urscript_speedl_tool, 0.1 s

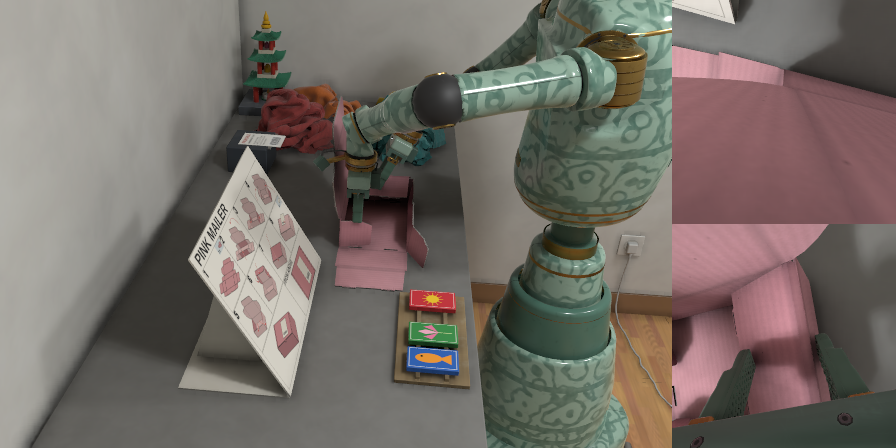R 118 790 1568, -46 88 -15, 6 20 98, 56. L 60 780 1372, -2 100 -1, 8 1 100, 0. Base. Camera 1659, 1 50 86, 100 -2 0

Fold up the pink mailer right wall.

speedl(in_tool([-0.016, 0.016, 0.038, -0.23, 0.11, -0.18]), a=5) # right
rq_move(127) # right
speedl(in_tool([0.000, 0.000, 0.000, 0.00, 0.00, 0.00]), a=5) # left
rq_move(254) # left
set_base([0.000, 0.000, 0.00])
